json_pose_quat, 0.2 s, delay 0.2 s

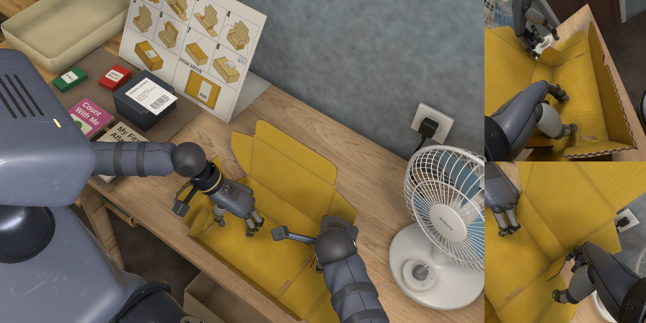R 500 -180 76, -2 0 -100, 92 40 -2, 47, tips 14 4 123, 14 89 124, 6 44 75, -10 40 66, -21 39 60. L 452 21 17, 1 0 -100, -39 92 -1, 52, tips 15 -13 124, 23 -80 126, 7 -81 125, -10 -40 66, -22 -39 60. Base. Camera -30 -393 1116, 46 38 -80, 64 -77 1
{"right": {"position": [0.500, -0.180, 0.076], "rotation": [0.009, -0.547, -0.837, 0.007], "gripper": 0.047, "thumb": [0.014, 0.004, 0.123], "index": [0.014, 0.089, 0.124], "middle": [0.006, 0.044, 0.075], "ring": [-0.010, 0.040, 0.066], "little": [-0.021, 0.039, 0.060]}, "left": {"position": [0.452, 0.021, 0.017], "rotation": [0.003, -0.200, 0.980, -0.003], "gripper": 0.052, "thumb": [0.015, -0.013, 0.124], "index": [0.023, -0.080, 0.126], "middle": [0.007, -0.081, 0.125], "ring": [-0.010, -0.040, 0.066], "little": [-0.022, -0.039, 0.060]}, "base": [0.000, 0.000, 0.000]}

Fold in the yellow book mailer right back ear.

{"right": {"position": [0.503, -0.131, 0.057], "rotation": [0.000, -0.537, -0.844, -0.001], "thumb": [0.015, 0.004, 0.123], "index": [0.016, 0.089, 0.124], "middle": [0.006, 0.043, 0.075]}, "left": {"position": [0.450, 0.024, 0.006], "rotation": [0.001, -0.199, 0.980, 0.000], "gripper": 0.049, "thumb": [0.015, -0.015, 0.125], "index": [0.024, -0.078, 0.125], "middle": [0.007, -0.080, 0.125], "ring": [-0.010, -0.041, 0.066], "little": [-0.021, -0.039, 0.059]}}
